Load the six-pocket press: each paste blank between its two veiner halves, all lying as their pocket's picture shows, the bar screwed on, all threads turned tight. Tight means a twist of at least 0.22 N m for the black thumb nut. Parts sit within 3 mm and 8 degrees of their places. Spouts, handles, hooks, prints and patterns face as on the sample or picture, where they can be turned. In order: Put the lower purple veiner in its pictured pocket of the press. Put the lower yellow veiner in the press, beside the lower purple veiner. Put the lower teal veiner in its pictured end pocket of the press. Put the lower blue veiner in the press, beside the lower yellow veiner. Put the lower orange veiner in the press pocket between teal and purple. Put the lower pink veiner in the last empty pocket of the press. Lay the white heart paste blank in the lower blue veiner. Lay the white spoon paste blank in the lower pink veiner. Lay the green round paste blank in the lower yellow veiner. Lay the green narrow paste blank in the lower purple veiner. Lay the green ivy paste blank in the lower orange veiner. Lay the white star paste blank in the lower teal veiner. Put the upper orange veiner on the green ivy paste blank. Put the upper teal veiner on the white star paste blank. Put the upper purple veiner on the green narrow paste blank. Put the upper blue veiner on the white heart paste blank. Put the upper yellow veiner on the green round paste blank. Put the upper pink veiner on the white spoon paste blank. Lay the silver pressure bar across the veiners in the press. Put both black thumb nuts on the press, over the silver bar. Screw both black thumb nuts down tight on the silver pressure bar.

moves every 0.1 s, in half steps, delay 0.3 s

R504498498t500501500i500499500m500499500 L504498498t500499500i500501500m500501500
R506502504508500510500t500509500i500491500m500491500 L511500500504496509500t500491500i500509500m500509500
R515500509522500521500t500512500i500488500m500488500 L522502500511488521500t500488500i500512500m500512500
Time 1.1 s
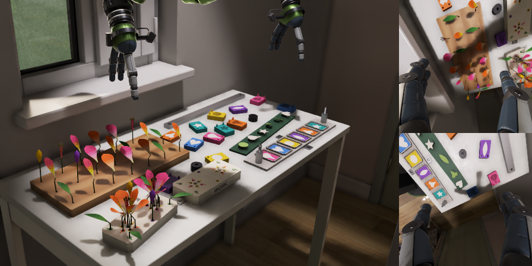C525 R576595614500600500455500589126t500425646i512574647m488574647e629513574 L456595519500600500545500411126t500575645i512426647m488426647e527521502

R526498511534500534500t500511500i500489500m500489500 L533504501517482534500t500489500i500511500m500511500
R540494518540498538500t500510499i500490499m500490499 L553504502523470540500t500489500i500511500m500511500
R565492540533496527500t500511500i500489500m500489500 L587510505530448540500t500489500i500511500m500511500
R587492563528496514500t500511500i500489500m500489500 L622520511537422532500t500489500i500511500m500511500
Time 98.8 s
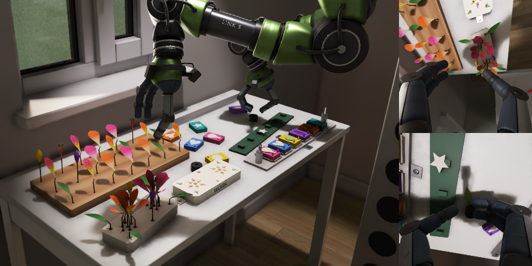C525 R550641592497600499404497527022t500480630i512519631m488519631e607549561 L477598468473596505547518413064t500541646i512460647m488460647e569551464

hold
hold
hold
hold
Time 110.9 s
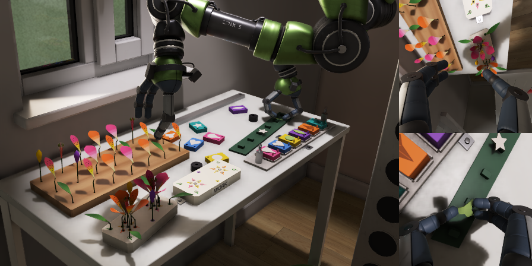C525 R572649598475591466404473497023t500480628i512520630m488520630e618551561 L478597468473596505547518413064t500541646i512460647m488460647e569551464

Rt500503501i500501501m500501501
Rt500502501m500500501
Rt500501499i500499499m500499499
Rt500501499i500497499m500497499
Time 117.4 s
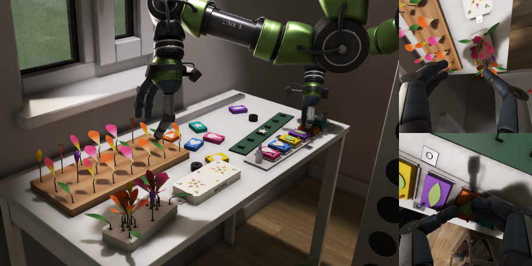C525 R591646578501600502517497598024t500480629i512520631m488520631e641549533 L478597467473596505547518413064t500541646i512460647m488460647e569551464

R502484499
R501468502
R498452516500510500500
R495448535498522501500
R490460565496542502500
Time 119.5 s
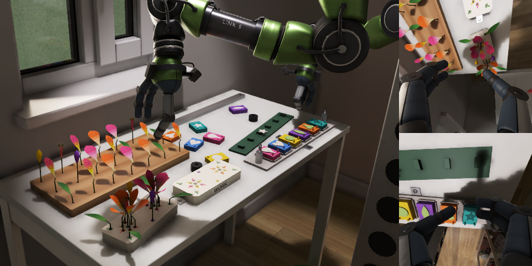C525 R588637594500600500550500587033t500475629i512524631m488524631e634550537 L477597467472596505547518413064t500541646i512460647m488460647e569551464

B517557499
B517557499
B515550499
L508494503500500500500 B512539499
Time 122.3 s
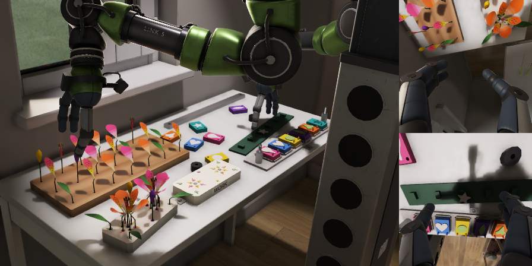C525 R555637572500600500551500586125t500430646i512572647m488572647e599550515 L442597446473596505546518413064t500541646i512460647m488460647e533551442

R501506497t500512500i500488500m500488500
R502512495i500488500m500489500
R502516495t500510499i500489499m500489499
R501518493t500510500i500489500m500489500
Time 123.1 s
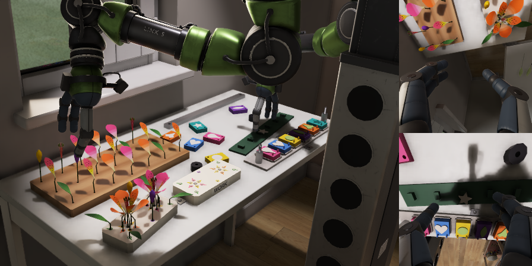C525 R555640571500600500551500586097t500442646i512556647m488556647e599551515 L442597446473596505546518413064t500541646i512460647m488460647e533551442

R501514497t500511500i500488500m500488500
R501514497t500511500i500488500m500488500
R502512499t500511500i500488500m500488500
R502512499t500512500i500489500m500488500
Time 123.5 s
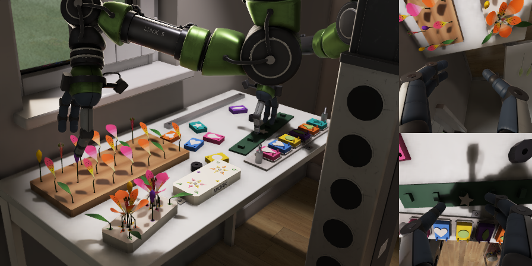C525 R555642571500600500551500586070t500455646i512541647m488543647e599551516 L442597446473596505546518413064t500541646i512460647m488460647e533551442

R500510500t500507500i500495500m500495500
R500510500t500506500i500496500m500495500
R500508500t500504499i500497499m500497499
R502506499t500511497i500491498m500491498
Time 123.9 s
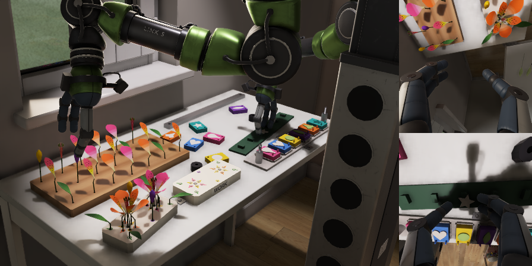C525 R555644570500600500551500586043t500469646i512528647m488529647e599551516 L442597446473596505546518413064t500541646i512460647m488460647e533551442

R502506499t500504499i500497500m500497500
Rt500499501i500501501m500500501
Rt500496501m500503501
R501502497
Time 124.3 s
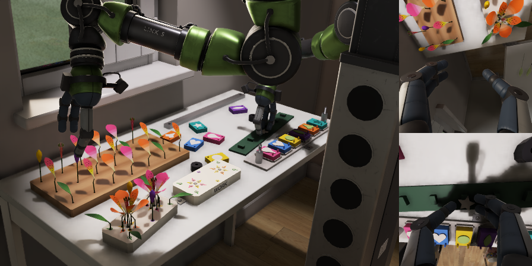C525 R555646570500600500551500586029t500477644i512522646m488523646e598551517 L442597446473596505546518413064t500541646i512460647m488460647e533551442

Rt500499500
hold
R502500499
hold
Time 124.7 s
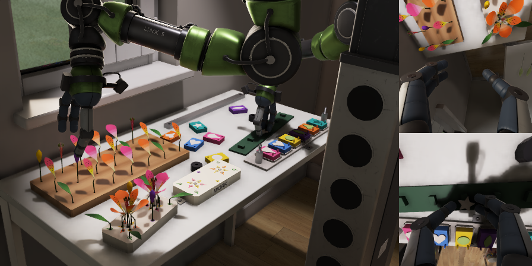C525 R555646570500600500551500586034t500474645i512525647m488525647e598551517 L442597446473596505546518413064t500541646i512460647m488460647e533551442

hold
Rt500505500i500494500m500495500
hold
Rm500495500
Rt500505500i500494500m500495500
Rt500505500i500496500m500495500
Rt500501500i500499500m500499500
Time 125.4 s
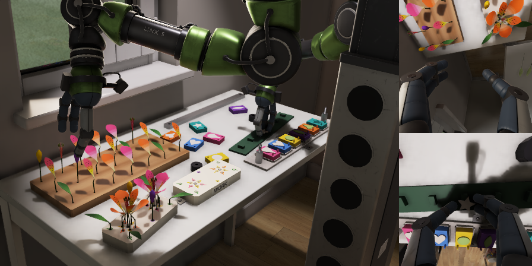C525 R555646570500600500551500586028t500477645i512521647m488522647e598551517 L442597446473596505546518413064t500541646i512460647m488460647e533551442

Rt500501499i500498499m500499499
hold
R502490499t500503499i500496499m500497499
R502474499i500497499
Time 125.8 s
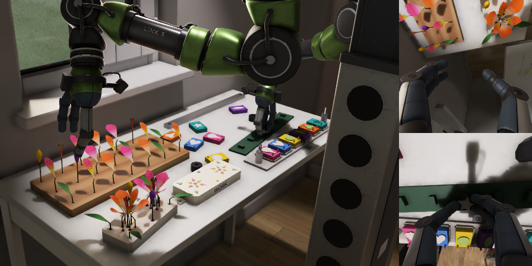C525 R555646570500600500551500586022t500479646i512518647m488519647e598551517 L442597446473596505546518413064t500541646i512460647m488460647e533551442

R510458502501492502500
R524444510501480502500
R552450521500458500500
R586466535500434500500
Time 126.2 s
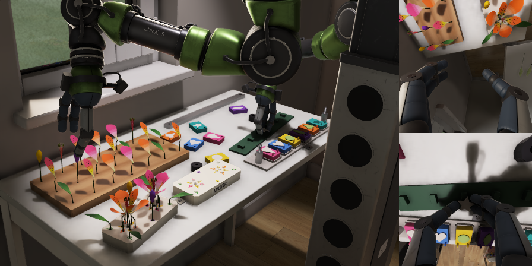C525 R555644570500600500551500586022t500479645i512518647m488518646e598551517 L442597446473596505546518413064t500541646i512460647m488460647e533551442

R615484547506410498500
R634494554514394498500
R644498559512384497500
R650498558500380496500
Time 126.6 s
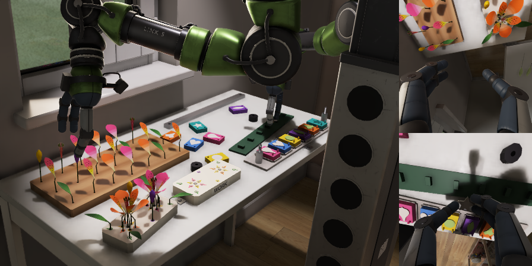C525 R563637574499600501529500596022t500479645i512517647m488518646e598551515 L442597446473596505546518413064t500541646i512460647m488460647e533551442

R646498558492384490500
R637498551490392491500
R612500544492412492500
R582502530496436495500
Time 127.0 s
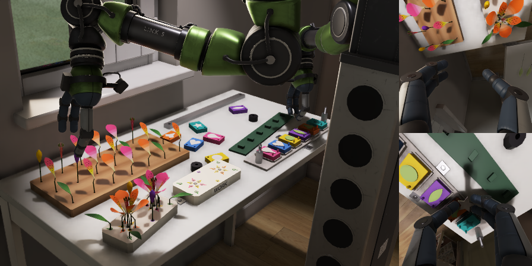C525 R586637584497600505468494594021t500479645i512517647m488518646e595551517 L442597446473596505546518413064t500541646i512460647m488460647e533551443

R551502518498460496500
R527500508
R512500502501490497500
hold
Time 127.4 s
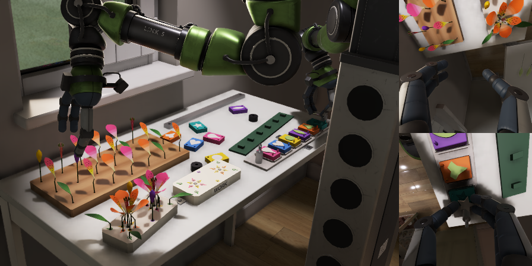C525 R602637590498600500429499570021t500479645i512517647m488518646e593551522 L442597447473596505546518413064t500541646i512460647m488460647e533551442

hold
hold
hold
hold
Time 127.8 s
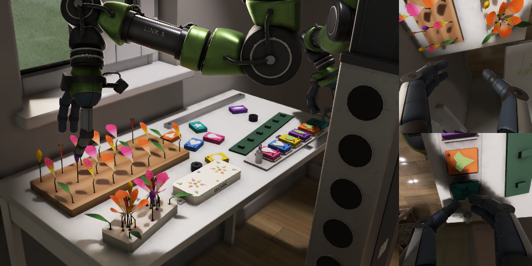C525 R605637591500600500424500565021t500479645i512517647m488518646e593551522 L442597446473596505546518413064t500541646i512460647m488460647e533551442

R492508492500502500500
R485516485500504500500
R484524483
R487524486500504500500
R495520493
R498514496
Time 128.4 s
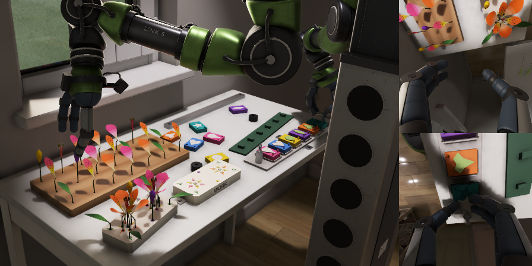C525 R604638590500600500425500566021t500479645i512517647m488518646e593551521 L442597446473596505546518413064t500541646i512460647m488460647e533551442

hold
hold
hold
hold
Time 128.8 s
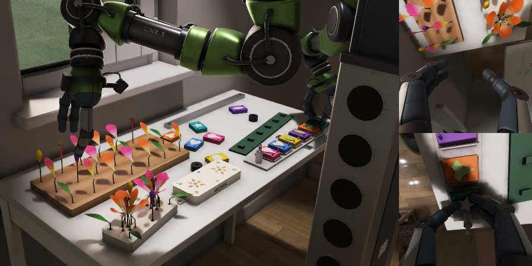C525 R602642589500600500426500567021t500479645i512517647m488518646e593551522 L442597446473596505546518413064t500541646i512460647m488460647e533551442

Rt500502500i500499500m500499500
Rt500501500i500499500m500499500
Rt500498500i500502500m500502500
Rt500497500i500503500m500503500
Rt500496500i500504500m500504500
Rt500492500i500509500m500508500
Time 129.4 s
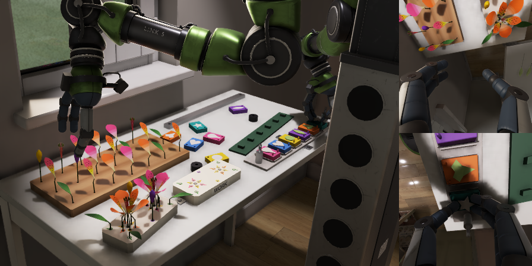C525 R602642589500600500426500567022t500479646i512518647m488518647e593551522 L442597446473596505546518413064t500541646i512460647m488460647e533551442

Rt500491500i500511500m500510500
hold
hold
hold
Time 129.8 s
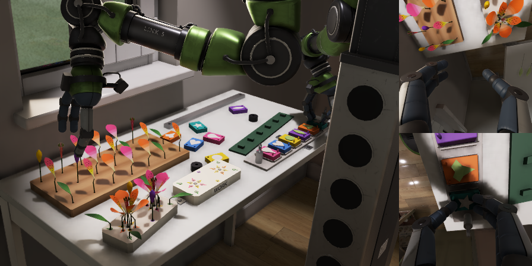C525 R602642589500600500426500567031t500475646i512522647m488523647e593551522 L442597446473596505546518413064t500541646i512460647m488460647e533551442

Rm500501500
hold
R502490499
R502476499
R492468497500492500500
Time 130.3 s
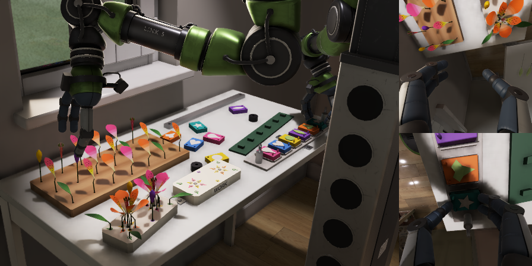C525 R602642589500600500426500567046t500468646i512531647m488531647e593551522 L442597446473596505546518413064t500541646i512460647m488460647e533551442

R475470493500480500500
R445478484500456500500
R409488475500428500500
R376494470500402500500
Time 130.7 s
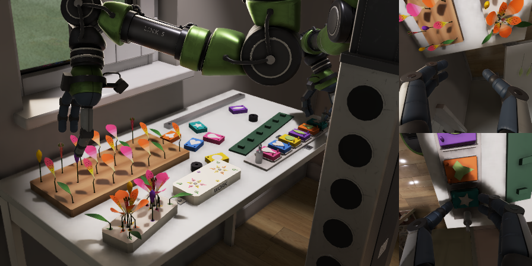C525 R602639589500600500425500566046t500468646i512531647m488531647e593551521 L442597446473596505546518413064t500541646i512460647m488460647e533551442

R354498464500386500500
R345500461501376502500
R341500458499372503500
R339500457499370503500
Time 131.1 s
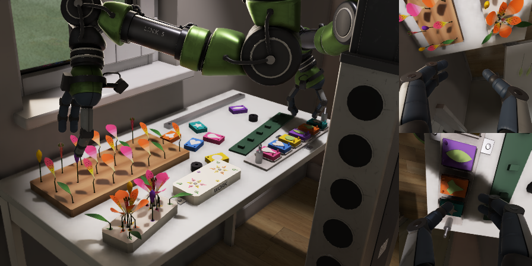C525 R587637585501600500405501532046t500468646i512531647m488531647e596551516 L442597446473596505546518413064t500541646i512460647m488460647e533551442

R337500458499370503500
R335500459499370503500
R335500459499372503500
R334500457499372503500
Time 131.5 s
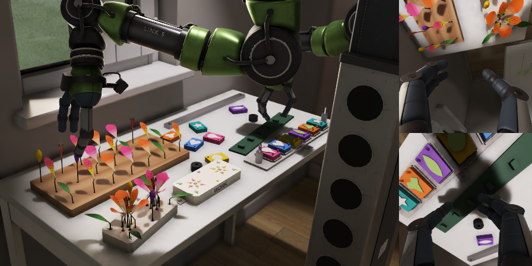C525 R562637579501600500407501464046t500468646i512531647m488531647e603550517 L442597446473596505546518413064t500541646i512460647m488460647e533551442

R334500457499370503500
R336500456499370503500
R337498458499370503500
R335498459499370503500
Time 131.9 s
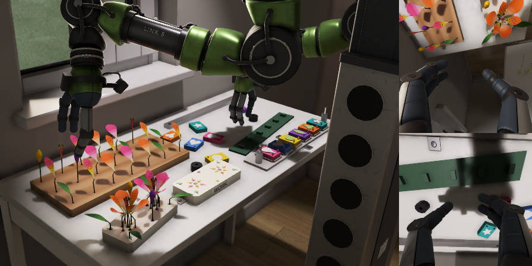C525 R536637573501600500452500412046t500468646i512531647m488531647e602551524 L442597446473596505546518413064t500541646i512460647m488460647e533551442

R336498461499370503500
R343498462499376503500
R355498466499386503500
R381496474500406504500
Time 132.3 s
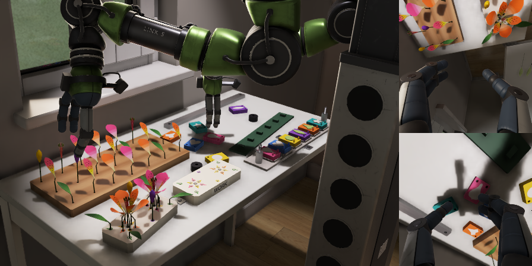C525 R510637566501600500521499402046t500468646i512531647m488531647e593552528 L442597446473596505546518413064t500541646i512460647m488460647e533551442

R414496482500432504500
R448496489500458504500
R474498496
hold
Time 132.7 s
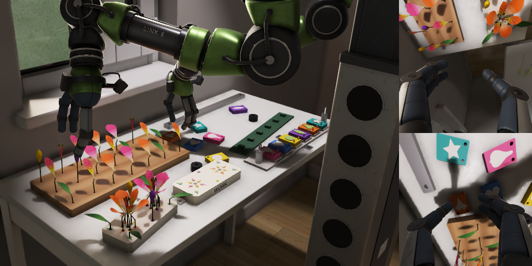C525 R488637561501600500573499432046t500468646i512531647m488531647e580551531 L442597446473596505546518413064t500541646i512460647m488460647e533551442

hold
hold
hold
hold
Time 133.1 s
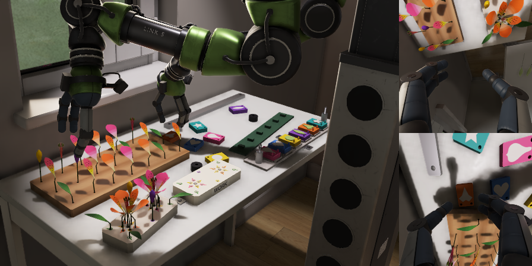C525 R483637560500600500581500442046t500468646i512531647m488531647e576550532 L442597446473596505546518413064t500541646i512460647m488460647e533551442

hold
R502520499
R504542498
R504554498502500499500
R504552498
R502540499
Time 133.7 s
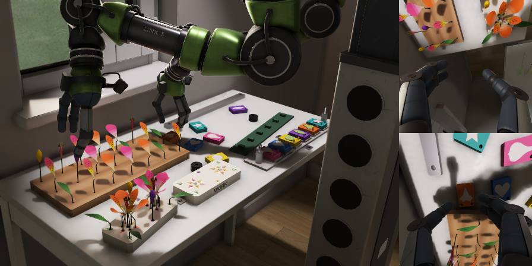C525 R483638560500600500581500442046t500468646i512531647m488531647e576550532 L442597446473596505546518413064t500541646i512460647m488460647e533551442

R502528499
R502516499
hold
hold
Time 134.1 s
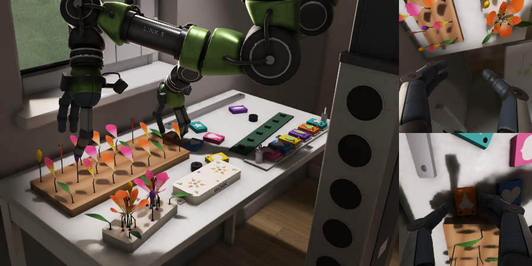C525 R483647560500600500581500442046t500468646i512531647m488531647e571549533 L442597446473596505546518413064t500541646i512460647m488460647e533551442

hold
Rt500505500i500495500m500496500
Ri500494500m500495500
Rt500501500i500498500m500499500
Rt500508498i500493498m500493499
